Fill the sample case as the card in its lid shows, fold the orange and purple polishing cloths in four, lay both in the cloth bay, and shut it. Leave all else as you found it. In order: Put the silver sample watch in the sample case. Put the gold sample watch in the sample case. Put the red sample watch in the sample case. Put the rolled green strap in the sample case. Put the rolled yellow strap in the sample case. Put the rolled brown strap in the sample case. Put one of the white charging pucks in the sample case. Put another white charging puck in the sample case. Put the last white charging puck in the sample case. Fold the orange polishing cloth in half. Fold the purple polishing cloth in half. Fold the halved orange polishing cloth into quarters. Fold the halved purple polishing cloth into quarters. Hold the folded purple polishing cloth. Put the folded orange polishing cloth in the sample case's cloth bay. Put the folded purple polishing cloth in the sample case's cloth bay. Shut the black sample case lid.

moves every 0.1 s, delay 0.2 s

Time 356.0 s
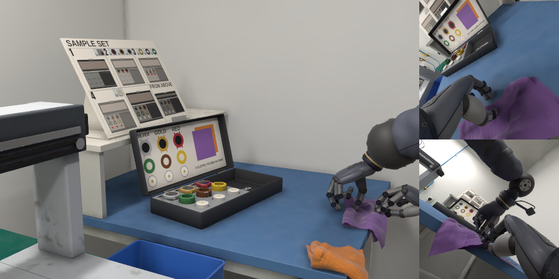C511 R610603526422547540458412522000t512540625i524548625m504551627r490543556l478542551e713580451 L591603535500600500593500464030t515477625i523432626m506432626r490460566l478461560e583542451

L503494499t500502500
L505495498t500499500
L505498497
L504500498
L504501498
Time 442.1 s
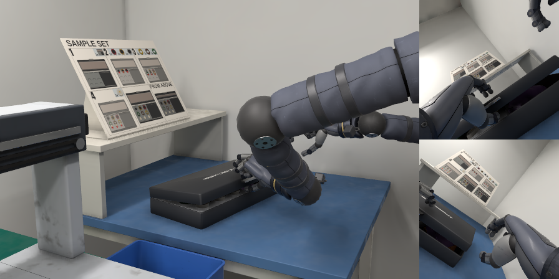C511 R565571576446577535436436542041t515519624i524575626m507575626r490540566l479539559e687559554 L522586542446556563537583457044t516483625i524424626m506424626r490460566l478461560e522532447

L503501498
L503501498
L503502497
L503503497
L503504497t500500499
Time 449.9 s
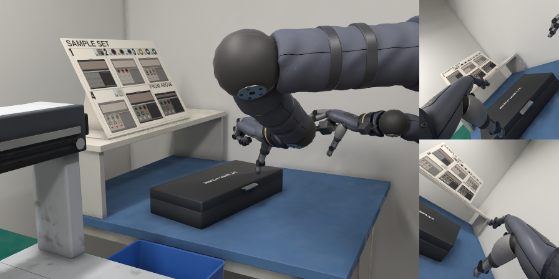C511 R580563573450571550449430550096t515489623i524605625m506606626r490540566l479539559e696562547 L522560513472577557534564431096t515512623i524394624m506394625r490460566l479461560e512504402

hold
hold
hold
hold
hold
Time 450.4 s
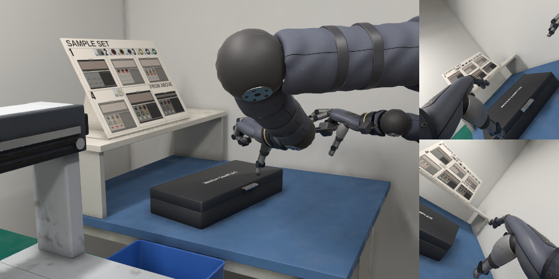C511 R580563573450571550450430550096t515488623i524605624m506606626r490540566l479539559e696563546 L522560511472577557534564431096t515512623i524394624m506394625r490460566l479461560e512504400

hold
hold
L500500500
hold
hold
hold
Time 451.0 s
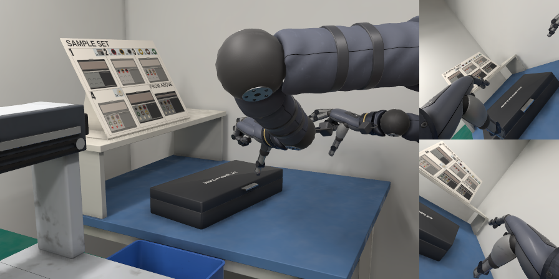C511 R580563573450571550450430550096t515488623i524605624m506606626r490540566l479539559e696563546 L522560511472577557534564431096t515512623i524394624m506394625r490460566l478461560e512504400

hold
hold
hold
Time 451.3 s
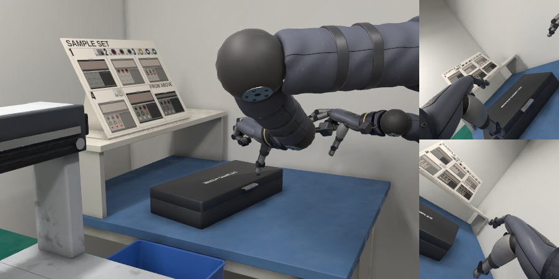C511 R580563573450571550450430550096t515488623i524605624m506606626r490540566l479539559e696563546 L522560511472577557534564431096t515512623i524394624m506394625r490460566l478461560e512504400

hold
hold
hold
hold
hold
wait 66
done
